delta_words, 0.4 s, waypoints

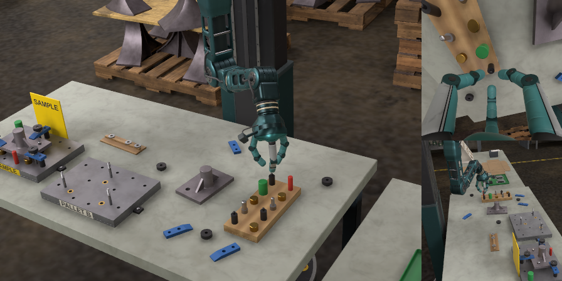R 93 986 1475, 1 100 0, -9 0 100, 29, tips 0 -24 152, 20 11 152, -20 11 152. Base. Camera 1080, -4 52 85, 100 8 0

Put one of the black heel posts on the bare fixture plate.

R down 50 near 2 tipaway 0 open 1i500500500m500500500
